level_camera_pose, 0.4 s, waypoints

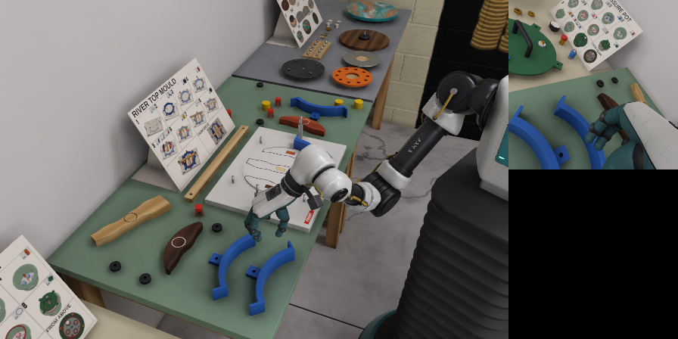R 28 819 795, 0 100 0, -99 0 -12, 34, tips 15 22 124, 24 71 125, 6 71 125, -10 41 66, -21 39 60. Base. Camera 970, 0 61 79, 100 1 0
R507705449500600500401500488034t500500500i500500500m500500500r500500500l500500500 B500500500

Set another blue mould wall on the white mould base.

R488706454500600500402500522034r500500499
